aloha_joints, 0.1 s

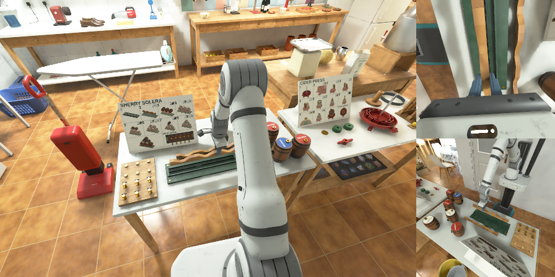R joints 3 46 101 0 33 83, 606 -33 128, 0 0 -100, 100 7 0, 17. Torso joints 600. Base. Head -11 45. Camera 3 135 853, 69 -13 -71, -19 -98 0
[0.058, 0.801, 1.765, -0.006, 0.577, 1.446, 0.16, 0.600, 0.000, 0.000, 0.000, -0.191, 0.792]

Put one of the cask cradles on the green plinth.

[0.056, 0.840, 1.735, 0.018, 0.566, 1.428, 0.00, 0.600, 0.000, 0.000, 0.000, -0.191, 0.792]
